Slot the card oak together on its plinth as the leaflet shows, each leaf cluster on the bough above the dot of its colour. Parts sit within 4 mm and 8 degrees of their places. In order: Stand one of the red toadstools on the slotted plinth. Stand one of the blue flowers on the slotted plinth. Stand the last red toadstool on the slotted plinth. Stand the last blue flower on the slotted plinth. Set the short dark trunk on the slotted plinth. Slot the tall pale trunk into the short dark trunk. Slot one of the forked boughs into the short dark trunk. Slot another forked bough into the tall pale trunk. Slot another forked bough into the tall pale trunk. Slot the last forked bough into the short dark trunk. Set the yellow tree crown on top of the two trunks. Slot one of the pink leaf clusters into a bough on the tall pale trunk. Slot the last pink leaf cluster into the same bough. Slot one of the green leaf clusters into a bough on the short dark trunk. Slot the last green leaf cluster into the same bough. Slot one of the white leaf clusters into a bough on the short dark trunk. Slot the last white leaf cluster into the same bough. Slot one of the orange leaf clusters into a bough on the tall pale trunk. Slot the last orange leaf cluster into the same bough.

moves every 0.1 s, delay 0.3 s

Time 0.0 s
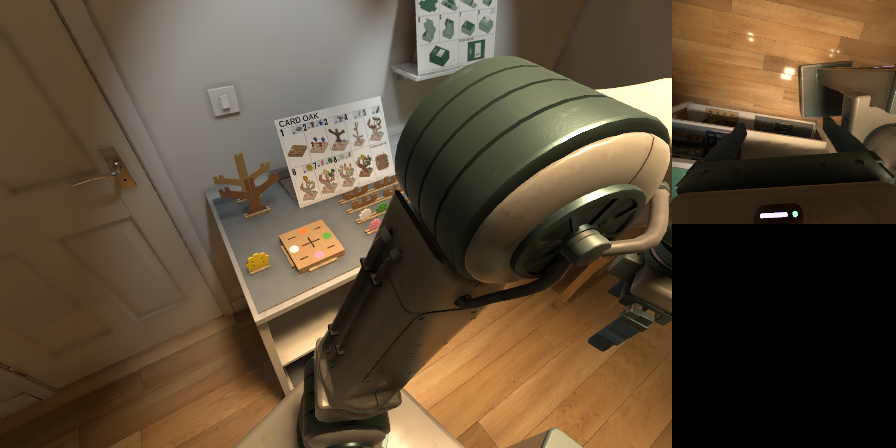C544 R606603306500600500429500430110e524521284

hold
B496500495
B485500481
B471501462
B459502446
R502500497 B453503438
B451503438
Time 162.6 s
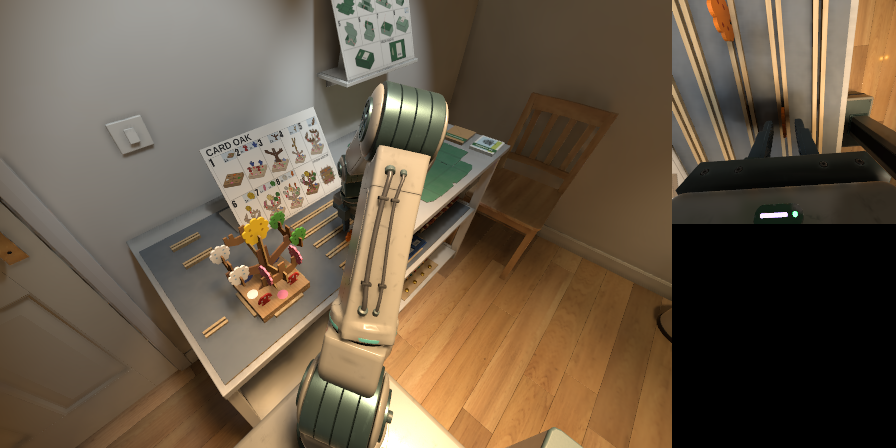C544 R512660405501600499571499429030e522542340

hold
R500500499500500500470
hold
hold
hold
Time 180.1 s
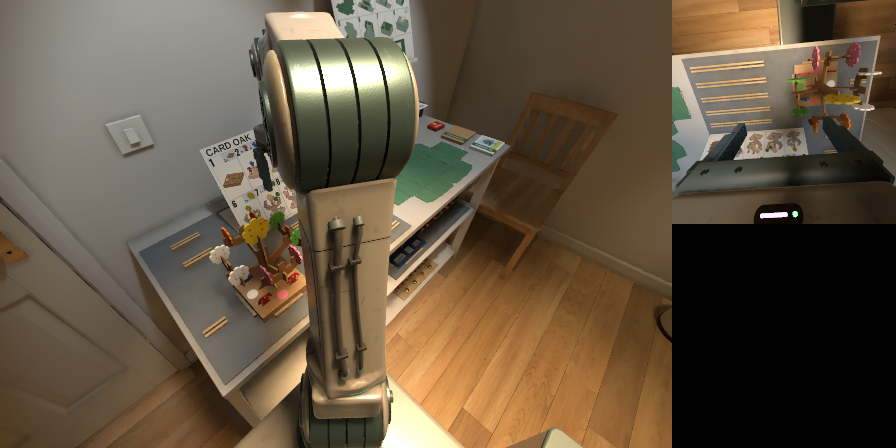C544 R477593384501600499429500429110e501521301

hold
hold
hold
hold
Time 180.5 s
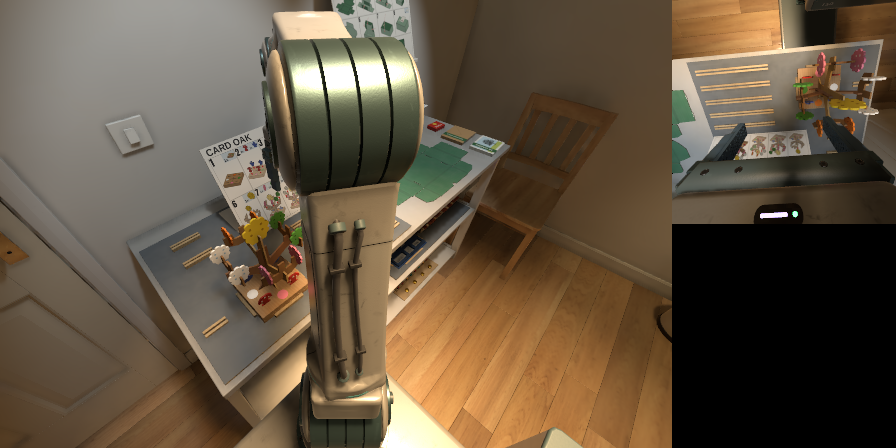C544 R480593384501600499429500429110e502521300

hold
hold
hold
hold
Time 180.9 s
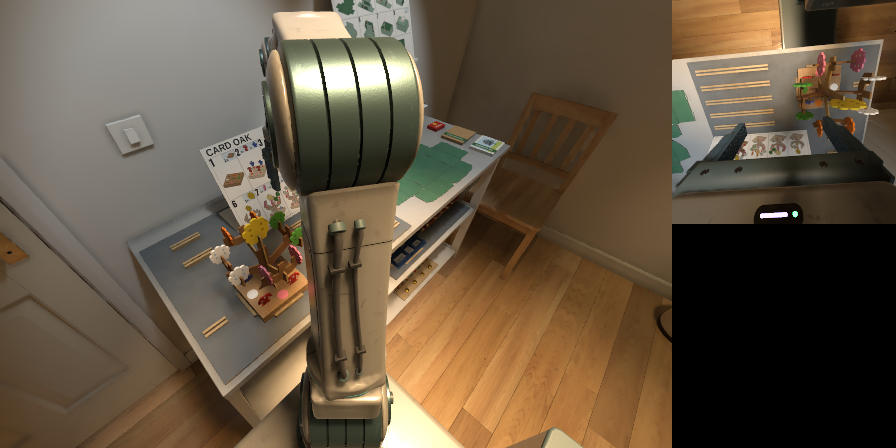C544 R480593384501600499429500429110e502521301

hold
hold
hold
hold
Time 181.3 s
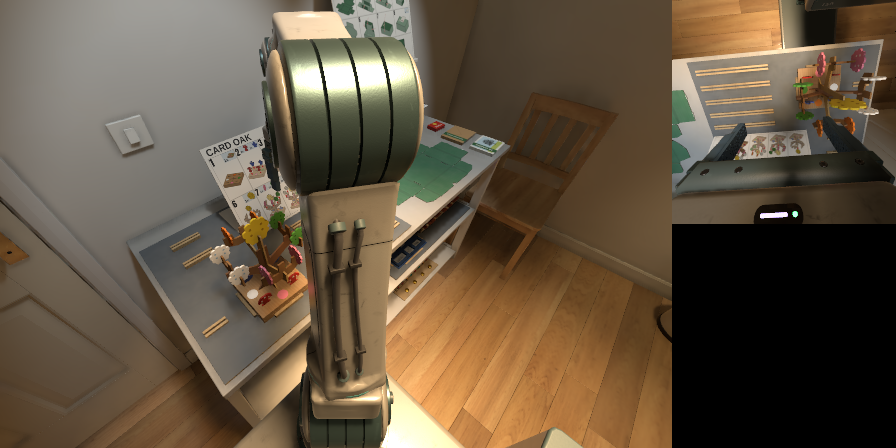C544 R480593384501600499429500429110e502521301

done
